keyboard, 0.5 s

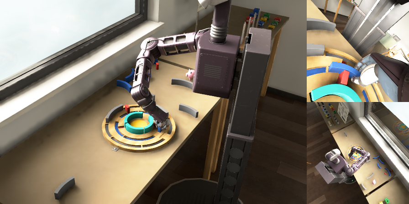R 66 1007 1272, 1 100 5, 94 1 -33, 12, tips 13 27 105, 20 52 106, 5 52 105, -8 33 53, -17 31 49. Base. Camera 1847, 2 56 82, 100 -3 0

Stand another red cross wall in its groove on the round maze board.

> a3 r30 w21 e6 z17 thumb 0 -9 0 index 0 7 -1 middle 0 7 0 ring 0 0 2 little -1 1 1
